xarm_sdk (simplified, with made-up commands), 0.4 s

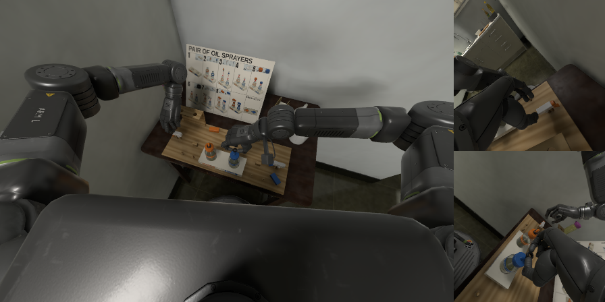R 311 -9 910, 1 4 -100, 14 99 4, 4, tips 17 33 106, 18 60 108, 6 44 68, -10 41 60, -21 40 54. L 440 266 871, 0 0 -100, 96 -27 0, 32, tips 15 -23 124, 23 -70 125, 6 -70 125, -10 -40 66, -21 -39 59. Base. Head 4 64. Camera 58 4 1427, 44 3 -90, 6 -100 0
right.set_servo_cartesian([311.4, -8.9, 910.1, 177.7, 0.4, 171.9])
right.set_gripper_position(40)
right.move_thumb(17.3, 32.6, 106.1)
right.move_index(18.1, 60.2, 107.7)
right.move_middle(6.4, 43.9, 67.5)
right.move_ring(-9.6, 41.1, 60.0)
right.move_little(-21.1, 40.3, 54.3)
left.set_servo_cartesian([439.6, 266.4, 871.1, 179.8, 0.1, 74.4])
left.set_gripper_position(282)
left.move_thumb(14.7, -23.4, 124.4)
left.move_index(23.3, -70.4, 125.4)
left.move_middle(6.2, -70.1, 125.1)
left.move_ring(-9.9, -40.4, 65.8)
left.move_little(-21.4, -39.2, 59.4)
base.move(0.0, 0.0, 0.0)
head.move(3.7, 63.6)

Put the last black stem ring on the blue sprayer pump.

right.set_servo_cartesian([311.4, -9.7, 907.5, 177.7, 0.4, 171.9])
right.set_gripper_position(17)
right.move_thumb(17.0, 33.5, 105.3)
right.move_index(18.3, 57.0, 106.0)
right.move_middle(6.4, 44.0, 67.8)
right.move_ring(-9.7, 41.1, 59.9)
right.move_little(-20.7, 40.3, 54.4)
left.set_servo_cartesian([439.6, 266.6, 871.1, 179.7, 0.1, 74.4])
left.set_gripper_position(284)
left.move_thumb(15.0, -23.5, 124.8)
left.move_index(23.3, -70.6, 125.5)
left.move_middle(6.2, -70.9, 125.0)
left.move_ring(-10.0, -40.4, 65.6)
left.move_little(-21.4, -39.3, 59.2)
